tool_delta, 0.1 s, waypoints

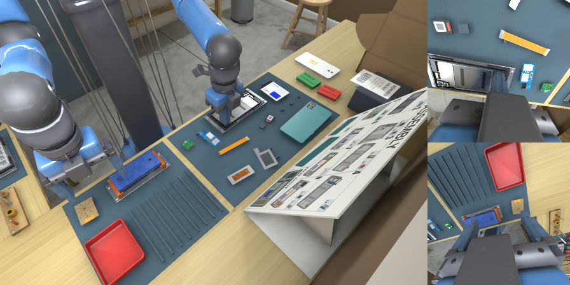R -260 445 244, 0 100 0, -84 0 -55, 94. L 8 552 499, 0 100 0, -76 0 -65, 0. Base. Camera 581, -4 80 60, 100 4 0

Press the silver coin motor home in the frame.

R500500500 L500500501500499499500 B500500500
